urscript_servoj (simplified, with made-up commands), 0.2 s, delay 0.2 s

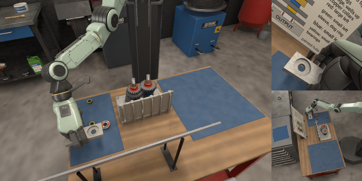R joints 13 50 36 28 -62 -51, 830 -72 117, -1 -1 -100, 86 51 -2, 52, tips 20 20 149, 31 91 150, 8 91 150, -14 51 68. Torso joints 707. Base. Camera 1082 241 666, -68 -20 -70, -23 97 -6
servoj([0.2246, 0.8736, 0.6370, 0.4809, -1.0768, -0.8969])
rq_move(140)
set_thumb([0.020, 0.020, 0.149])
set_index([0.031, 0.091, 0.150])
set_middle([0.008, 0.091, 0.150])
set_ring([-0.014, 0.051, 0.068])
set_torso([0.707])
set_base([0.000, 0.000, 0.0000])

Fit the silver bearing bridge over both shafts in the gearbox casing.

servoj([0.2174, 0.7909, 0.8357, 0.4532, -1.1769, -0.8322])
rq_move(173)
set_thumb([0.022, 0.051, 0.142])
set_index([0.030, 0.075, 0.147])
set_middle([0.007, 0.076, 0.146])
set_ring([-0.014, 0.051, 0.067])
set_base([0.000, 0.000, 0.0001])
